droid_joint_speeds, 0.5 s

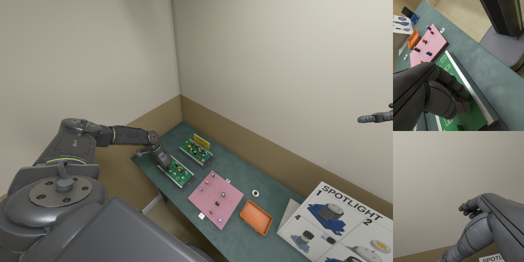R joints 142 62 -113 134 -110 68 -45, 479 -162 582, 46 57 -68, 77 -64 -1, 81, tips 13 -10 103, 18 89 104, 3 90 105, -11 90 102, -24 88 86. L joints 51 64 -96 73 124 -49 -120, 389 388 46, 11 12 -99, 21 97 14, 5, tips 13 -27 105, 20 -44 106, 5 -46 105, -8 -35 50, -18 -34 45. Torso joints 906. Base. Camera 122 39 757, 60 34 -72, 49 -87 0

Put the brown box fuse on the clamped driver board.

[0.00, 0.00, 0.00, 0.00, 0.00, 0.00, 0.00, 0.00, 0.000, 0.000, 0.000, 0.000, 0.000, 0.000, 0.000, 0.000, 0.000, 0.000, 0.000, 0.000, 0.000, 0.000, 0.000, 0.00, 0.05, 0.02, 0.05, -0.01, -0.02, -0.07, 1.00, 0.004, 0.002, 0.002, 0.000, 0.000, 0.000, -0.001, -0.001, 0.002, 0.000, 0.000, 0.000, 0.000, 0.000, 0.000, 0.000, 0.000, 0.000, 0.000]
